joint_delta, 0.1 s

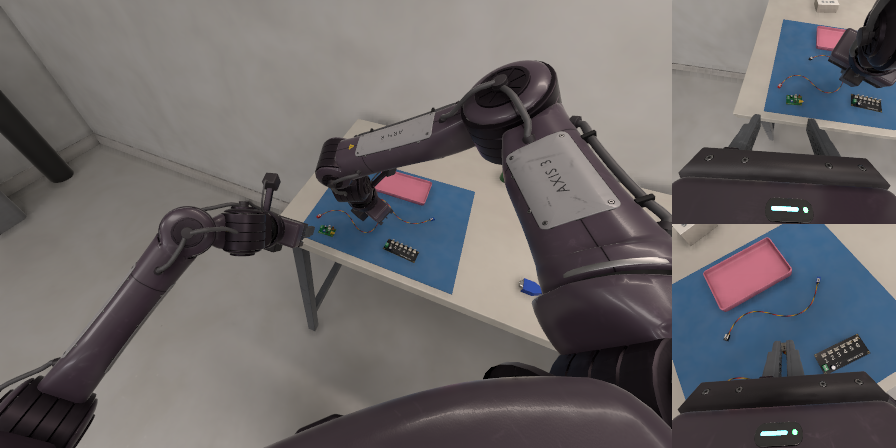R joints 100 23 -133 79 -73 -13 39, 577 -317 61, 20 -54 -82, -95 -32 -3, 7. L joints 42 18 -49 99 -56 -51 -104, 548 -77 136, 52 -46 -72, -66 -75 0, 66. Torso joints 778. Camera 129 -26 633, 61 -22 -77, -34 -94 0

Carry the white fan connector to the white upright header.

R507572559469551612396494 L521443445397612511419500 T499
